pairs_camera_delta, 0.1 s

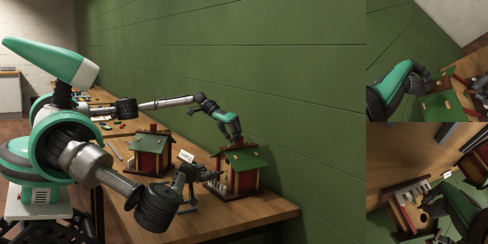R 132 212 1267, 89 -9 46, -41 30 86, 1, tips 14 40 123, 24 51 125, 6 61 127, -10 43 56, -22 42 51. L 204 72 1275, 36 92 15, -65 13 75, 6, tips 15 -37 124, 24 -58 125, 6 -57 125, -10 -40 66, -21 -39 60. Base. Camera 576, 2 -97 -23

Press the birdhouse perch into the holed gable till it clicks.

R: position x=+0 y=+0 z=+0 grip=-1 thumb thumb_x=+0 thumb_y=+9 thumb_z=-4 index index_x=+0 index_y=+0 index_z=-1 middle middle_x=+0 middle_y=-11 middle_z=-4 ring ring_x=+0 ring_y=+0 ring_z=+0 little little_x=+1 little_y=-1 little_z=+0 | L: position x=+1 y=+8 z=+2 rotation rx=-0.1 ry=+0.1 rz=-0.4 grip=-6 thumb thumb_x=+0 thumb_y=-5 thumb_z=+0 index index_x=+0 index_y=+5 index_z=+0 middle middle_x=+0 middle_y=+4 middle_z=+0 ring ring_x=+0 ring_y=+0 ring_z=+0 little little_x=+0 little_y=+0 little_z=+0 | base forward=+0 left=+0 turn_left=+0.0
